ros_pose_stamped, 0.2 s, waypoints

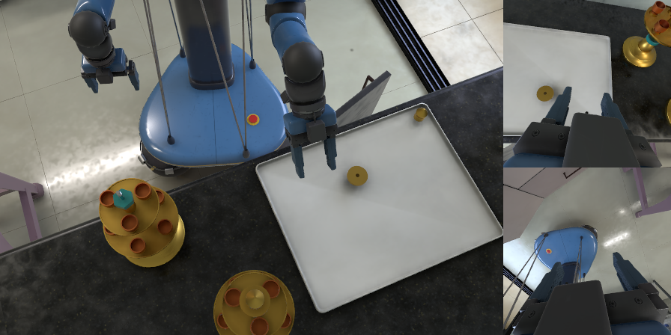R 240 -220 -1, 0 0 -100, 0 -100 0, 94. L 552 236 136, 63 12 -76, 20 -98 0, 57. Base. Camera 910 74 1062, -37 3 -93, 8 100 0
right_pose: {position: {x: 0.2400, y: -0.2198, z: -0.0006}, orientation: {x: -1.000, y: 0.000, z: 0.000, w: 0.000}}
right_gripper: {position: 0.0940}
left_pose: {position: {x: 0.5521, y: 0.2356, z: 0.1358}, orientation: {x: -0.934, y: -0.095, z: -0.342, w: 0.032}}
left_gripper: {position: 0.0574}
base: {forward: 0.0000, left: 0.0000, turn_left: 0.000}

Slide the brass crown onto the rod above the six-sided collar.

right_pose: {position: {x: 0.2401, y: -0.2195, z: 0.0003}, orientation: {x: -1.000, y: 0.000, z: 0.000, w: 0.000}}
left_pose: {position: {x: 0.5497, y: 0.2819, z: 0.1105}, orientation: {x: -0.937, y: -0.072, z: -0.342, w: 0.023}}
base: {forward: 0.0000, left: 0.0001, turn_left: 0.000}
